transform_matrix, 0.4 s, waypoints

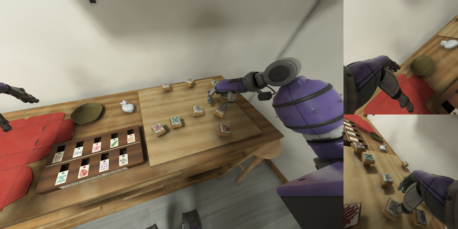R 465 -310 880, 7 5 -100, 82 57 9, 40, tips 15 20 124, 24 75 125, 6 75 126, -10 40 66. L 548 375 953, 0 0 -100, -99 17 0, 96, tips 15 12 123, 21 -106 124, 4 -106 125, -13 -107 122. Base. Head -16 50. Camera 180 -21 1229, 62 -18 -77, -28 -96 0
right matrix: -0.568 0.819 0.074 0.465 0.823 0.566 0.047 -0.310 -0.003 0.088 -0.996 0.880; gripper: 0.040; thumb: 0.015 0.020 0.124; index: 0.024 0.075 0.125; middle: 0.006 0.075 0.126; ring: -0.010 0.040 0.066
left matrix: -0.171 -0.985 -0.002 0.548 -0.985 0.171 -0.002 0.375 0.003 0.002 -1.000 0.953; gripper: 0.096; thumb: 0.015 0.012 0.123; index: 0.021 -0.106 0.124; middle: 0.004 -0.106 0.125; ring: -0.013 -0.107 0.122
base: 0.000 0.000 0.000
head: -0.286 0.874

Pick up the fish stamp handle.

right matrix: -0.571 0.817 0.086 0.465 0.821 0.568 0.060 -0.309 0.000 0.105 -0.995 0.905; gripper: 0.044; thumb: 0.015 0.018 0.124
left matrix: -0.171 -0.985 -0.003 0.549 -0.985 0.171 -0.002 0.374 0.002 0.002 -1.000 0.953
